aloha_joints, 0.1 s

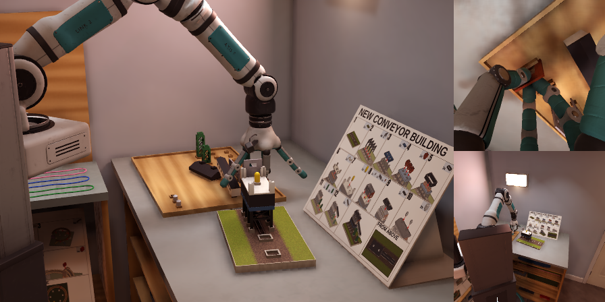R joints 34 50 88 0 42 -83, 556 -331 51, 0 0 -100, 65 76 0, 7, tips 0 -11 147, 113 -36 129, 7 9 147, -8 10 147, -109 -35 132. Torso joints 763. Base. Camera -912 -1141 661, 81 50 -30, 52 -85 -2
[0.590, 0.871, 1.536, 0.003, 0.737, -1.450, 0.05, 0.000, -0.011, 0.147, 0.113, -0.036, 0.129, 0.007, 0.009, 0.147, -0.008, 0.010, 0.147, -0.109, -0.035, 0.132, 0.763, 0.000, 0.000, 0.000]

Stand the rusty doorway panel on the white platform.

[0.590, 0.870, 1.536, 0.003, 0.737, -1.450, 0.00, 0.000, -0.006, 0.147, 0.113, -0.036, 0.129, 0.003, 0.003, 0.148, -0.005, 0.006, 0.147, -0.113, -0.036, 0.129, 0.763, 0.000, 0.000, 0.000]
